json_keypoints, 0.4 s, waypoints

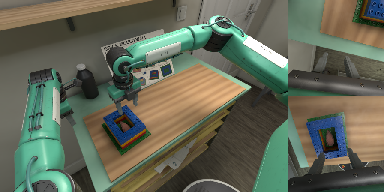R 604 83 166, 0 0 -100, -19 -98 0, 60. L 787 258 109, 0 0 -100, -98 18 0, 44. Camera 287 315 600, 50 -52 -70, -74 -67 -4
{"right": {"points": [603.6, 82.6, 285.7, 611.2, 122.2, 165.8, 596.2, 43.4, 165.6]}, "left": {"points": [786.8, 258.5, 229.1, 755.1, 264.1, 109.1, 818.4, 252.7, 109.1]}}

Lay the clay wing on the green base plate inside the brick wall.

{"done": true}
